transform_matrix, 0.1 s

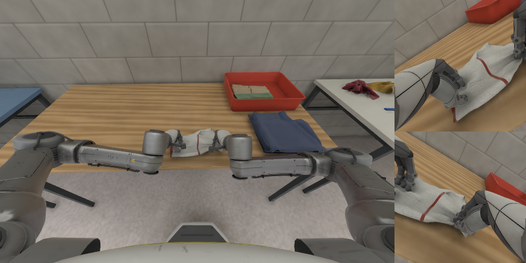R 508 -90 24, 10 14 -98, 99 2 10, 0, tips 17 43 134, 26 53 135, 6 54 135, -11 51 131. L 510 91 18, 3 -14 -99, -100 3 -3, 22, tips 15 -31 134, 25 -68 136, 7 -71 135, -11 -68 131. Base. Head 0 49. Camera 133 0 568, 66 0 -75, 0 -100 0
right matrix: -0.037 0.995 0.096 0.508 0.989 0.023 0.144 -0.090 0.141 0.101 -0.985 0.024; gripper: 0.000; thumb: 0.017 0.043 0.134; index: 0.026 0.053 0.135; middle: 0.006 0.054 0.135; ring: -0.011 0.051 0.131
left matrix: -0.035 -0.999 0.029 0.510 -0.989 0.030 -0.143 0.091 0.142 -0.034 -0.989 0.018; gripper: 0.022; thumb: 0.015 -0.031 0.134; index: 0.025 -0.068 0.136; middle: 0.007 -0.071 0.135; ring: -0.011 -0.068 0.131
base: 0.000 0.000 0.000
head: 0.001 0.848

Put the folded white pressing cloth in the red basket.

right matrix: -0.035 0.995 0.096 0.508 0.990 0.021 0.143 -0.090 0.140 0.100 -0.985 0.024; thumb: 0.021 0.076 0.117; index: 0.019 0.033 0.125; middle: 0.005 0.044 0.130
left matrix: -0.036 -0.999 0.034 0.508 -0.989 0.030 -0.143 0.091 0.142 -0.038 -0.989 0.017; gripper: 0.013; thumb: 0.016 -0.034 0.134; index: 0.025 -0.062 0.136; middle: 0.007 -0.065 0.135; ring: -0.011 -0.064 0.131
